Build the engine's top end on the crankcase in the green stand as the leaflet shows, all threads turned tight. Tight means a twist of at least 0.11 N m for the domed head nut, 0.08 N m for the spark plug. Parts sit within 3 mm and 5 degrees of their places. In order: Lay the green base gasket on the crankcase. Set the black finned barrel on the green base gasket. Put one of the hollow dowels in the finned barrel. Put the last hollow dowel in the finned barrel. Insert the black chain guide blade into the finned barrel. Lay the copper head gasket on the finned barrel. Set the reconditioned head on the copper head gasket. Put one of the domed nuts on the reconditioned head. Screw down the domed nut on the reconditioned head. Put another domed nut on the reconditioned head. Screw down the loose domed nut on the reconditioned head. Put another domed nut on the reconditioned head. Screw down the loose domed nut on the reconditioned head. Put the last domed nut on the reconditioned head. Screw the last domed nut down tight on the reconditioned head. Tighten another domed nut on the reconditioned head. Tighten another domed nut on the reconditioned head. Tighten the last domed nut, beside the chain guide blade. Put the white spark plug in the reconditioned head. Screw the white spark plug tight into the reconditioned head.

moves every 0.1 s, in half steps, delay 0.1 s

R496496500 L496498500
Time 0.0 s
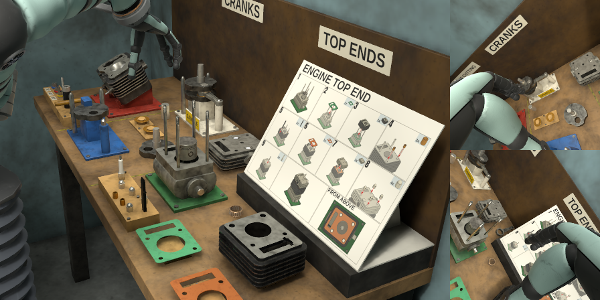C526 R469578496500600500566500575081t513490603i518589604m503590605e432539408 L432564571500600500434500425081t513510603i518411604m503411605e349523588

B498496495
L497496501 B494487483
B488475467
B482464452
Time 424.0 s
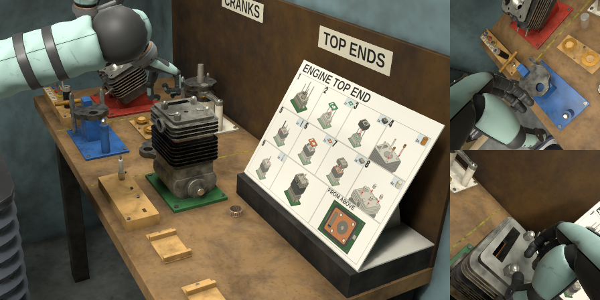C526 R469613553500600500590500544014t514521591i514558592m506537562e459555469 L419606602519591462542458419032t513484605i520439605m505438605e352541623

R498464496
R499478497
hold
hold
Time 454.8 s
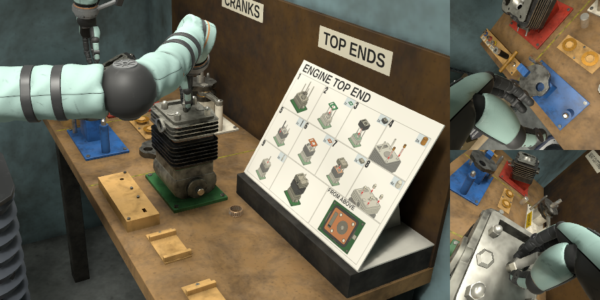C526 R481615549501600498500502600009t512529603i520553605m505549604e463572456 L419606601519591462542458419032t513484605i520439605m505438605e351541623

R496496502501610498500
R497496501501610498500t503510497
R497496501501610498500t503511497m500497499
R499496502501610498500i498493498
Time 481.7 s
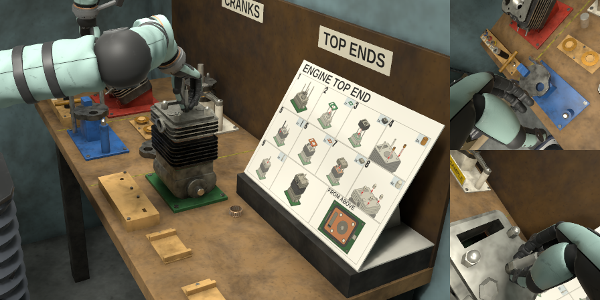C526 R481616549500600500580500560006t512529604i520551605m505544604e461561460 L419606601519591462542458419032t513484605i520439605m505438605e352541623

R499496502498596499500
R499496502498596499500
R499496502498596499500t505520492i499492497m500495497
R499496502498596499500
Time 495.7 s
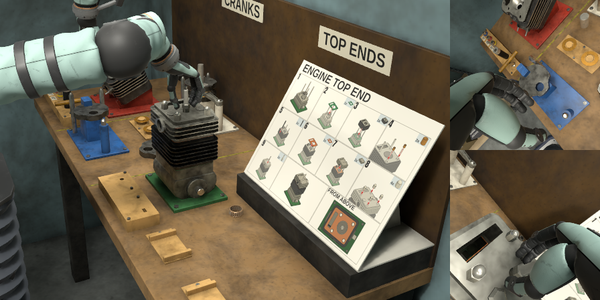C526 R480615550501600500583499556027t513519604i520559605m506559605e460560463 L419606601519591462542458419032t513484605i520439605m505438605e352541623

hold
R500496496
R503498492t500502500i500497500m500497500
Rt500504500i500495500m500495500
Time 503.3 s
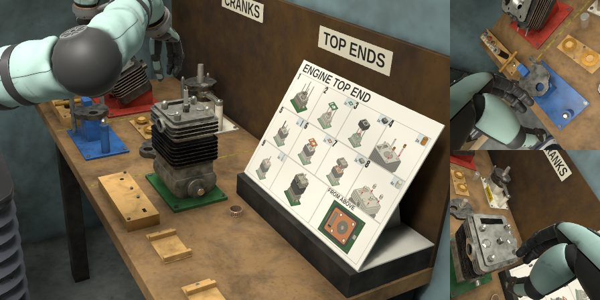C526 R472589523500600501544499590028t513519604i520560605m505560605e455554429 L419606601519591462542458419032t513484605i520439605m505438605e352540623

R490492475500464500500
R492494476500468500500
R493494481500476500500
R493494489500484500500
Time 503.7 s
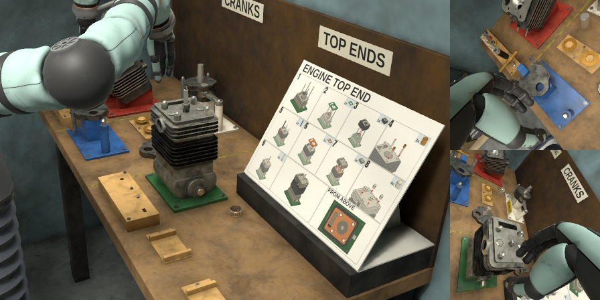C526 R471587517500600501521499598028t513519604i520560605m505560605e454556424 L419606601519591462542458419032t513484605i520439605m505438605e352540623

R495496492500490500500
R497496493499494502500
R498496496
hold
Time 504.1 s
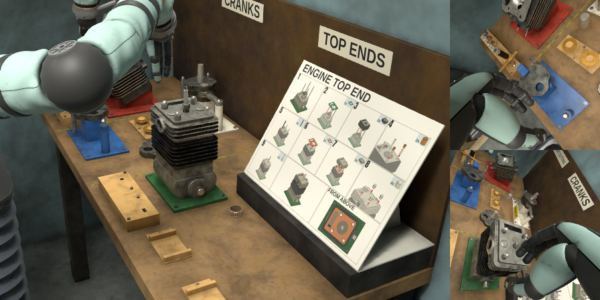C526 R470587516499600500514500599028t513519604i520560605m505560605e453557422 L419606601519591462542458419032t513484605i520439605m505438605e352540623

hold
hold
hold
R496498502
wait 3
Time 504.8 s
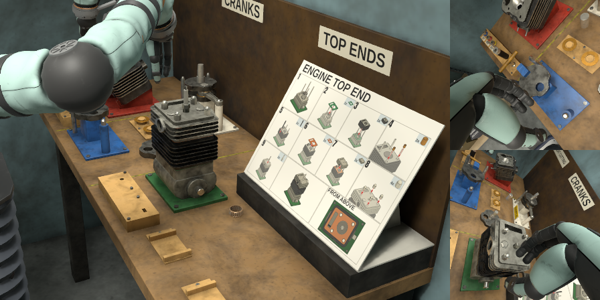C526 R470587516499600500514500599028t513519604i520560605m505560605e453557423 L419606601519591462542458419032t513484605i520439605m505438605e352540623

R497496498
hold
hold
hold
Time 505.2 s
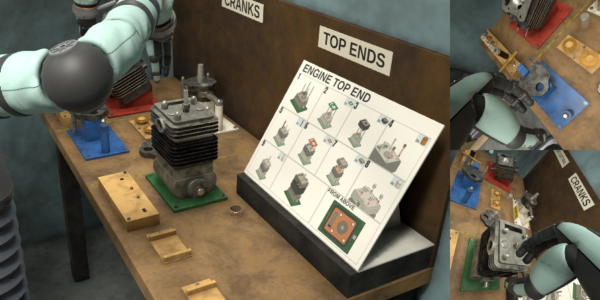C526 R470587516499600500514500599028t513519604i520560605m505560605e453557423 L419606601519591462542458419032t513484605i520439605m505438605e352540623

hold
hold
hold
hold
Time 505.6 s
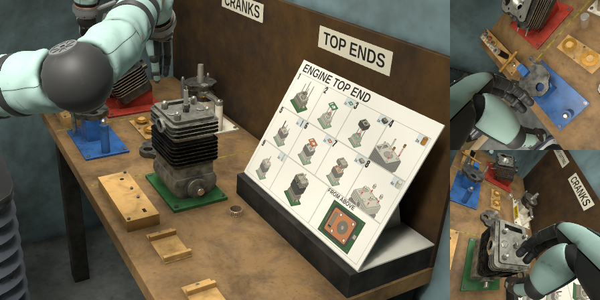C526 R470587516499600500514500599028t513519604i520560605m505560605e453557423 L419606601519591462542458419032t513484605i520439605m505438605e352540623

done
